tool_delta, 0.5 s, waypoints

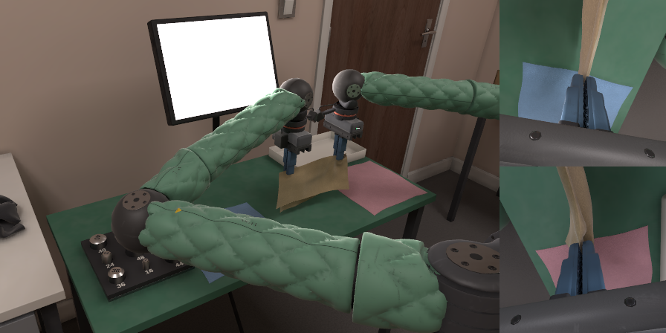R 280 569 1131, 0 100 0, -53 0 85, 3. L 127 569 1036, 0 100 0, 53 0 -85, 2. Base. Camera 727, 2 48 88, 100 -4 0

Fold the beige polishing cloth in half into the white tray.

R500500500500500500497 L500500500500500500498 B500500500
